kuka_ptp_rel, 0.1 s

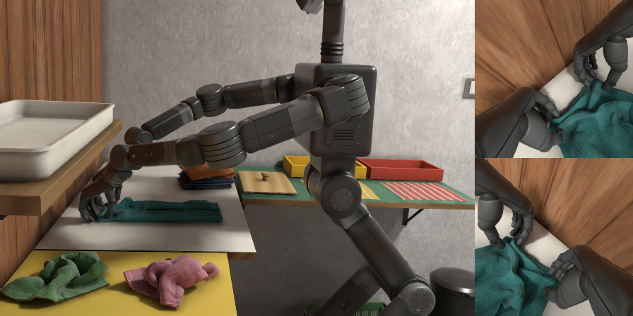R joints 80 21 -107 56 87 -28 28, 642 -85 817, -6 20 -98, 95 30 0, 22, tips 15 29 124, 21 65 126, 4 66 125, -13 63 122, -28 65 109. L joints 70 15 -86 55 66 -39 32, 641 34 818, -6 -20 -98, -96 29 0, 21, tips 16 -28 124, 21 -64 126, 4 -64 125, -12 -61 122, -28 -69 110. Torso joints 314. Base. Camera 391 1409 1283, -9 -97 -20, -100 8 5

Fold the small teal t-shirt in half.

R: PTP_REL {A1 0.09, A2 0.23, A3 -0.16, A4 0.48, A5 -0.37, A6 0.08, A7 0.52}
R: GRIP(13.1)
R: SET_thumb({thumb_x 0.1, thumb_y 1.8, thumb_z 0.0})
R: SET_index({index_x 0.0, index_y -1.3, index_z 0.1})
R: SET_middle({middle_x 0.0, middle_y -1.5, middle_z 0.0})
R: SET_ring({ring_x 0.0, ring_y -1.7, ring_z 0.0})
R: SET_little({little_x 0.0, little_y -0.9, little_z 0.0})
L: PTP_REL {A1 -0.01, A2 0.08, A3 -0.02, A4 0.21, A5 -0.14, A6 -0.03, A7 0.19}
L: GRIP(13.6)
L: SET_thumb({thumb_x 0.1, thumb_y -2.4, thumb_z 0.0})
L: SET_index({index_x 0.0, index_y 1.3, index_z 0.1})
L: SET_middle({middle_x 0.0, middle_y 1.3, middle_z 0.0})
L: SET_ring({ring_x 0.0, ring_y 2.2, ring_z 0.1})
L: SET_little({little_x 0.0, little_y 1.6, little_z 0.0})
